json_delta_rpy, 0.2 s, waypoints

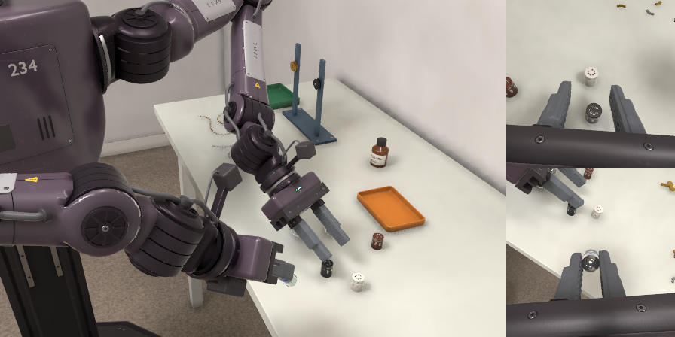R 451 242 133, -5 75 -66, 87 35 34, 18. L 394 399 60, 81 21 -55, 25 -97 0, 42. Camera 836 -56 594, -71 47 -53, 55 83 1

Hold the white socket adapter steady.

{"right": {"position": {"x": 0.1, "y": -0.1, "z": 0.0}, "grip": 0.00}, "left": {"position": {"x": 8.6, "y": 1.6, "z": -10.9}, "rotation": {"roll": 0.1, "pitch": -0.6, "yaw": 0.0}}}
